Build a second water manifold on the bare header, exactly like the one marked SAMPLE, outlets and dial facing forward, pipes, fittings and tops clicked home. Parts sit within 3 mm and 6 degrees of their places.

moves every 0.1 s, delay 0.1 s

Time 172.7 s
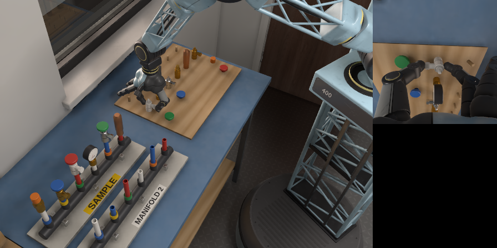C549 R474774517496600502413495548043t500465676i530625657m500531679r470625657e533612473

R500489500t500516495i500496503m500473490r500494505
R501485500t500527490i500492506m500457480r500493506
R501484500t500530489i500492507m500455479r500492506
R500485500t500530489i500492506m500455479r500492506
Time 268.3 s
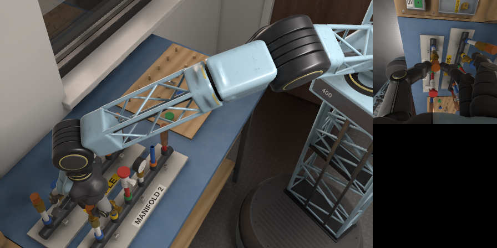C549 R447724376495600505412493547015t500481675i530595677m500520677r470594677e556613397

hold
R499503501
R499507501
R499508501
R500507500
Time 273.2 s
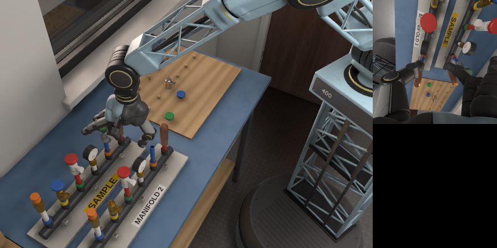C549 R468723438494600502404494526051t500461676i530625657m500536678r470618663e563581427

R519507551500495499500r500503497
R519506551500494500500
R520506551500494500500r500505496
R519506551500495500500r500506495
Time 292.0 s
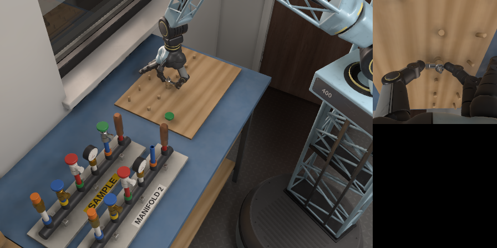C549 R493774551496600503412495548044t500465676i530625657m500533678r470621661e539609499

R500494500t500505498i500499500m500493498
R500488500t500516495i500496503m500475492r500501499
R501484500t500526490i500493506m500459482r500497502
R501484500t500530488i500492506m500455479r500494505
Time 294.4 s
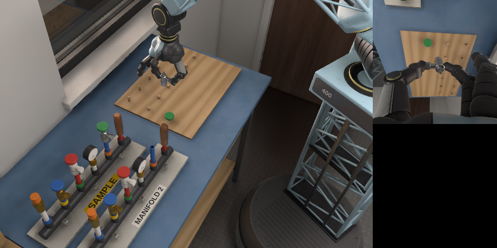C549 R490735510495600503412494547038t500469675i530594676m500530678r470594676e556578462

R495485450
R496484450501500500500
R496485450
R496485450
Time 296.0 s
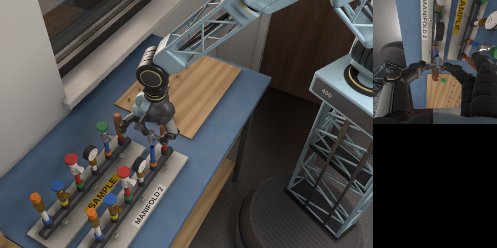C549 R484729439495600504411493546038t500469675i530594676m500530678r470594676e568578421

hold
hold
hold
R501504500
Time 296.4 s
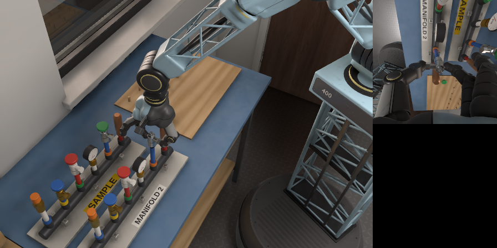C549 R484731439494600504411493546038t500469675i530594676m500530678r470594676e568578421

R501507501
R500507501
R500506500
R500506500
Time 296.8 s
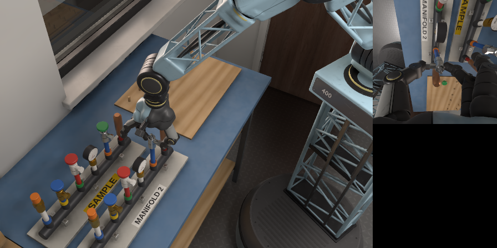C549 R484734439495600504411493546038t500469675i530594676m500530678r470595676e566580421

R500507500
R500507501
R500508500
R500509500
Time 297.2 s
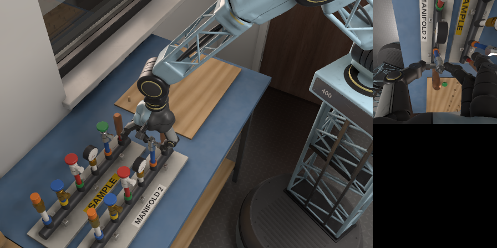C549 R484737439494600504411493546038t500469675i530594676m500531677r470595676e565581421

R500510500
R500510500
R501510500
R500513500
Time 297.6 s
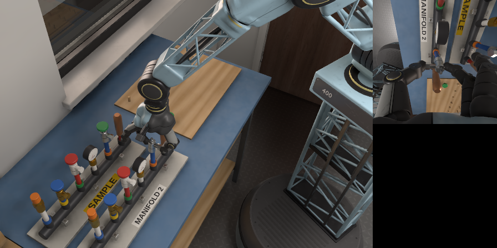C549 R484739439494600504411493546038t500468675i530594676m500530677r470595676e563583421

R500515500
R500512500
hold
hold
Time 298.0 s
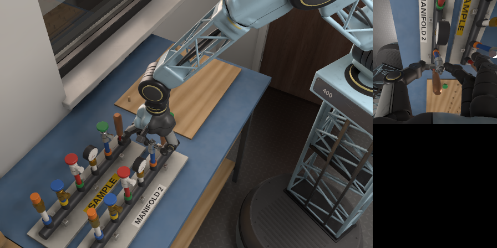C549 R484740439494600504411493546038t500468675i530594676m500530677r470595676e563583421

R500505500
R501500500
R500498500
R500497500
R500497500
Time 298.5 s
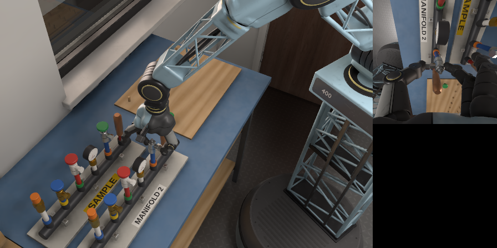C549 R484739439494600504411493546038t500468675i530594676m500530677r470595676e563583421

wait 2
R501499500t500516495m500476492
R501501500t500499500m500499500
Rm500500501
Rt500499500m500499500
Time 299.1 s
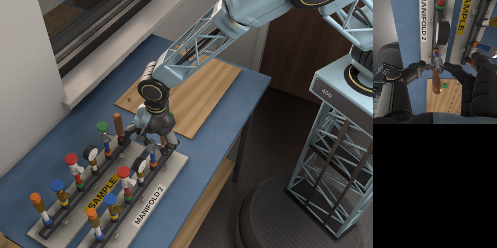C549 R484739439494600504411493546043t500466676i530594676m500533678r470595676e563583421

R500501500m500499500
R500499500t500499500m500500499
R500491500t500495500i500502499m500504499r500502499
R500481500t500491500i500515492m500507499r500515492
R501469502i500520489m500507500r500517491e516484500
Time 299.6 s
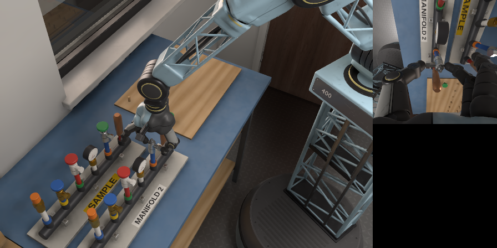C549 R484735439494600504411493546050t500463676i530598675m500536677r470598675e565580421

R502464507t500495500i500520488m500504500r500517490e518481503
R503469523i500517488r500515489e513482513
R505480539i500511491r500513490e505486522
R507497549499500499500i500508494r500510492e495493527
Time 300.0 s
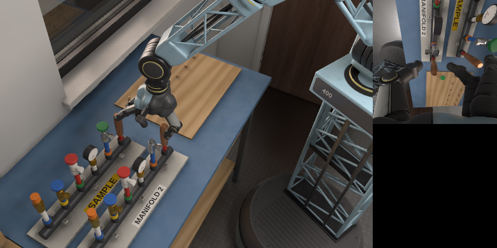C549 R486723449494600504411493546058t500458676i530620660m500540677r470619662e571573427

R508511552499501499500
R507520551
R507523549
R508525549r500501499
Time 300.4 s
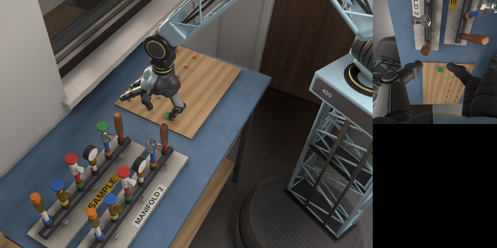C549 R489730471495600503412494546058t500458676i530625657m500540677r470624657e564574439

R507526548
R507528546500501500500
R507531544
R506535540
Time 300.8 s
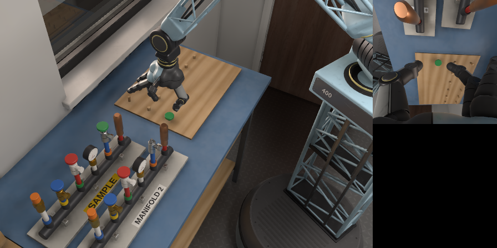C549 R491742491496600503412495547058t500458676i530624657m500540677r470625657e554580453

R506538536
R505539529
R503537521499501500500
R502533513
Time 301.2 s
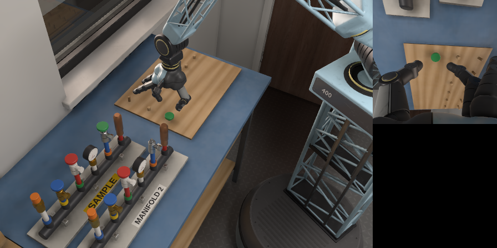C549 R493759504496600502412495547058t500458676i530624657m500540677r470625657e545591467

R501529508
R500523504
R501517502
R501509500
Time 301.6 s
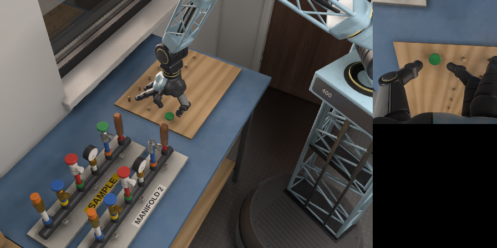C549 R493770507496600502412495548058t500458676i530624657m500540677r470625657e540598472

hold
hold
hold
R499506501t500501500m500499500
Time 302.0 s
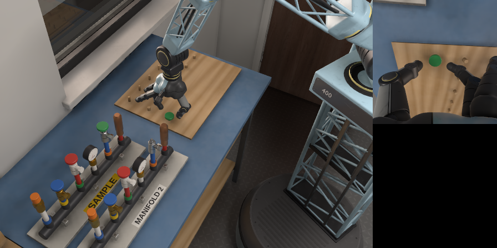C549 R494771507496600502412495548058t500458676i530624657m500540677r470625657e540599473

R499513501
R499515501t500508499i500498502m500488498r500497503
R498512500t500501500i500500499m500500501r500500501e494510500
R499506500t500502500m500498500
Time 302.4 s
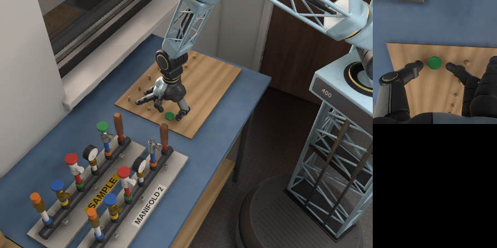C549 R493776507496600502412495548048t500462675i530624658m500534677r470624658e537603474

Rm500503501r500501499
Ri500505496
Ri500505496r500502498
R500500499m500499500r500502498
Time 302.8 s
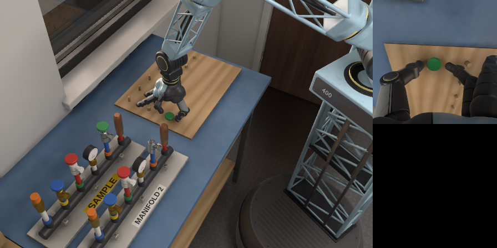C549 R493777507496600502412495548051t500461675i530622659m500536678r470622659e537603474

R501502499t500504500m500496500
R501503499
Rm500496500
R500500500t500504500m500496500
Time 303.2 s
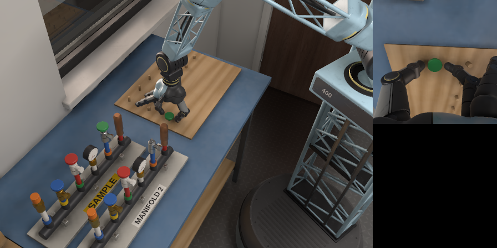C549 R493777507496600502412495548044t500465675i530625657m500533678r470622660e537604474

Rt500504500m500496500
Rm500496500
Rt500504501m500496501
R500499500t500504501m500496501
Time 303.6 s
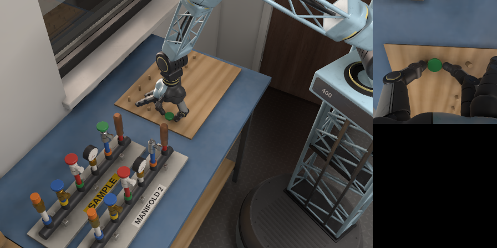C549 R493777507496600502412495548036t500468675i530625657m500528678r470622660e537604474

R500495500t500504500m500496500
R501490500t500505498i500499500m500492497
R501488500t500516495i500496503m500474490r500499500
R500489500t500526489i500493506m500460480r500496503
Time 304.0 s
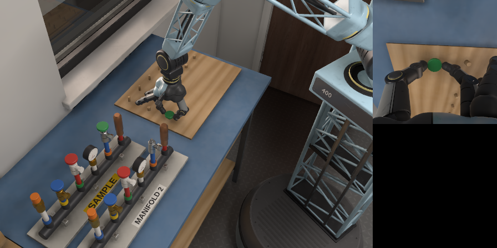C549 R493774507495600502412495548032t500470676i530623658m500526678r470621661e538601473

R500494500t500529488i500492506m500457478r500493506
Rt500530487i500492506m500457478r500494504
Ri500492506r500496503
Rt500529488i500492505r500496503
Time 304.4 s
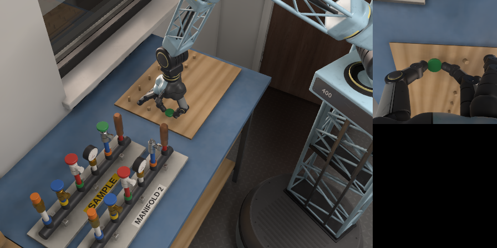C549 R493772507496600502412495548030t500472675i530614665m500525677r470611668e539600473

R500498500i500492505r500494504
R499491499i500492505r500497502
R499482497i500492505
R499473493i500492505r500499500
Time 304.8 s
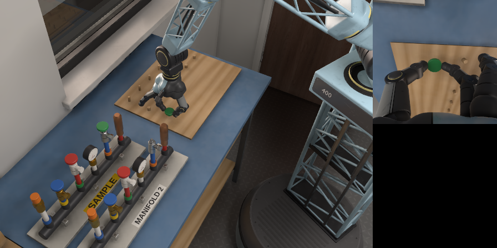C549 R493768507495600502412495548030t500472675i530604671m500525677r470607671e540597471

R499467487i500491504
R496462480r500497501
R495460473i500495502r500495503
R494461468r500494503
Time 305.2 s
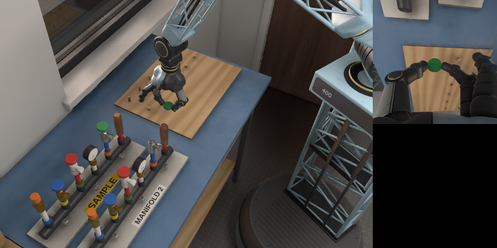C549 R492752498495600502412495548030t500472675i530595676m500525677r470604672e548586461

R494463465r500494503
R493465463501500499500
R492467461r500496502
R492469459e520488466
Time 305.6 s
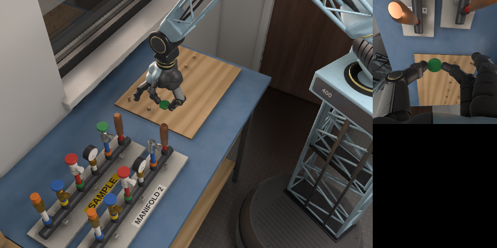C549 R489737482495600503412495548030t500472675i530594676m500525677r470598675e558578447

R492470460e520489468
R492470459
R492471458
R492474458
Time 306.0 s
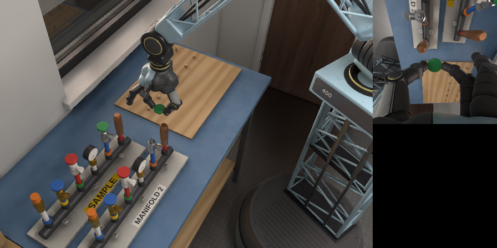C549 R486724464496600503412495548030t500472675i530594676m500525677r470596676e567573434

R492478458
R492486460501500499500
R492493464
R495505472
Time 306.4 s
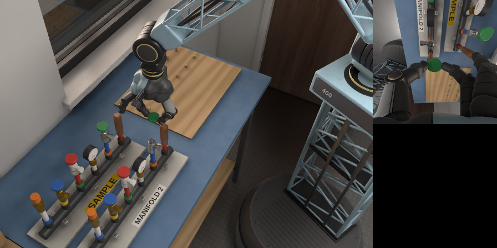C549 R482717447496600504412495548030t500472675i530594676m500525677r470596676e572573425

R497514481
R498518490
R499515496
R500508500
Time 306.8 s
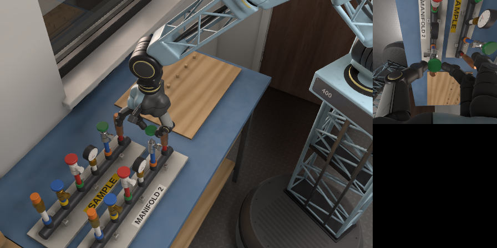C549 R482723441497600504412495548030t500472675i530594676m500525677r470596676e569577422

R500502500
hold
hold
R501503500499500501500
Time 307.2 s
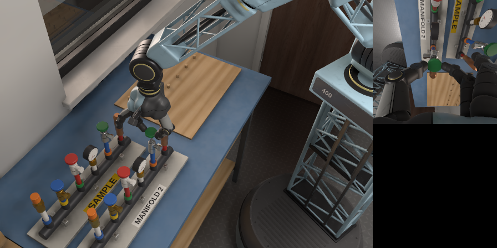C549 R481724441496600504412495548030t500472675i530594676m500525677r470596676e569577422

R501507500499500502500
R500507500
R500506499
R500506500
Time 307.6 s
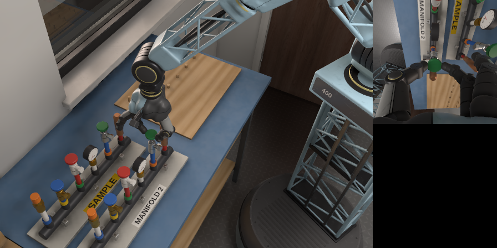C549 R482727441495600503412494548030t500472675i530594676m500525677r470596676e568577422

R500507501
R500508501
R500507500
R500507500
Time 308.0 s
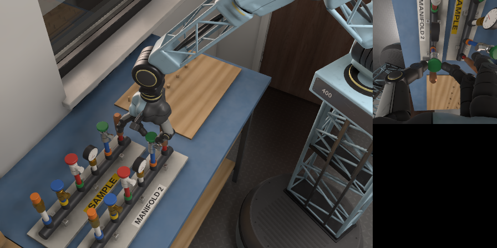C549 R482730441495600503412494548030t500472675i530594676m500525677r470596676e566579422

R500507500
R500510500
R500513499
R501513499
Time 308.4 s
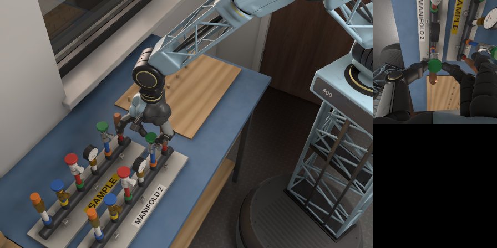C549 R482731441494600503412494548030t500473674i530594676m500526677r470596676e566580422

hold
R500512500
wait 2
R500505500
R500499500
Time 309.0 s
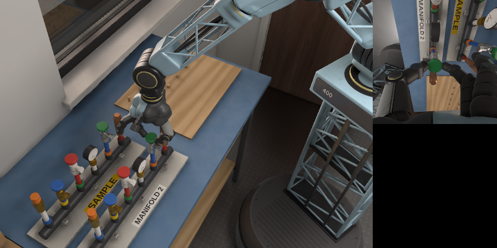C549 R482731441494600503412494548030t500473674i530594676m500526677r470596676e566579423

R500498500
R500497500
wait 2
R500497500
hold
Rt500522492m500466485r500499500
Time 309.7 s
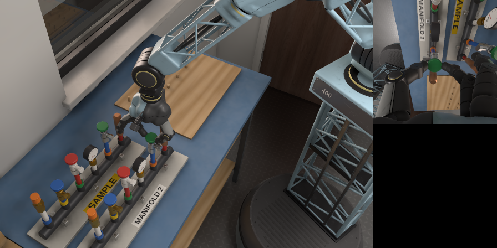C549 R482730441495600503412494548031t500471675i530594676m500526678r470595676e566579423

R500499500t500508498m500488497
R500500500t500499500m500500501r500501500
R500501500m500501500r500501500
hold
Rt500500499m500500499
R501499500t500498500m500502500
R501491499t500493500i500510495m500508500r500509495
R502482499t500487501i500517491m500513500r500516491
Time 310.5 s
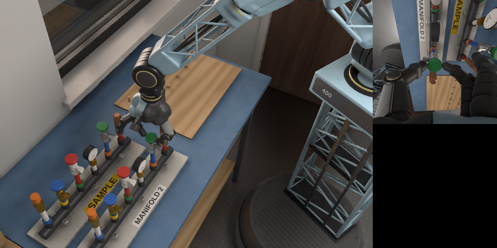C549 R482729441495600503412494548039t500468675i530596676m500530678r470597676e567578423

R506472497t500486501i500517491m500513500r500520487e518485498
R510465495t500486501i500516489m500512500r500518487e525481498
R518461490t500488500i500514489m500511500r500512490e532476499
R524460488t500491500i500511491r500509493e536474500
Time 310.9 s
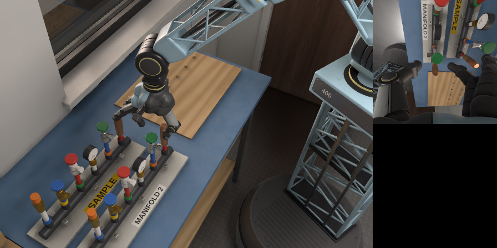C549 R486714438494600503412493548069t500453676i530617663m500545678r470619661e578570423

R525463486m500505500e536476500
R524469486i500504497
R522476488
R519482490m500501500
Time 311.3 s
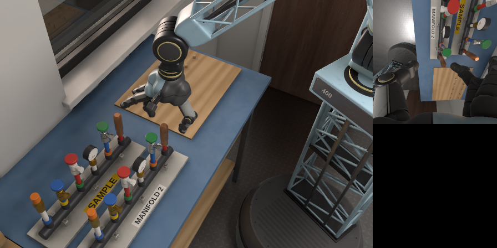C549 R497700433494600503412493548078t500448676i530624657m500550678r470625657e593560424

R514492493
R510501494
R505504496
hold
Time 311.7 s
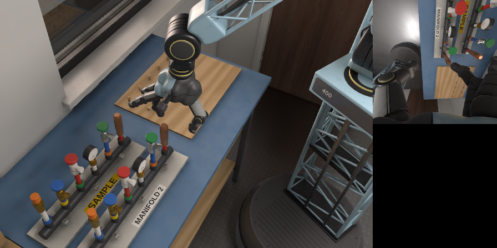C549 R501699430494600503412493548079t500448676i530625657m500550678r470624657e597558424

hold
hold
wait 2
R499500500
hold
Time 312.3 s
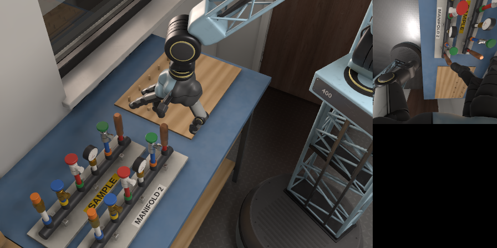C549 R501699430495600503412494548079t500448676i530625657m500550678r470624657e596558424

hold
hold
hold
hold
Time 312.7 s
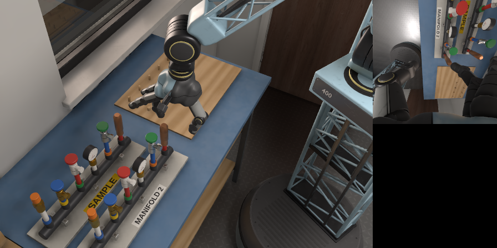C549 R501699430495600503412494548079t500448676i530625657m500550678r470624657e596558424

hold
hold
hold
hold
